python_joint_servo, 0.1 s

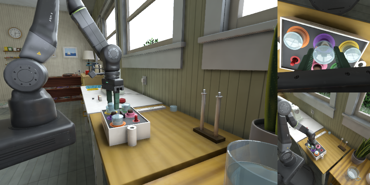R joints 13 26 121 0 33 -12, 335 -132 124, -1 0 -100, 1 100 0, 46. Torso joints 450. Base. Camera 13 -668 298, 65 73 -19, 74 -67 -1
arm.servo_j([0.229, 0.460, 2.112, -0.006, 0.574, -0.214])
arm.gripper.move(0.046)
torso.move(0.450)
base.move(0.000, 0.000, 0.000)

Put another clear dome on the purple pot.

arm.servo_j([0.228, 0.504, 2.120, -0.006, 0.521, -0.213])
arm.gripper.move(0.042)
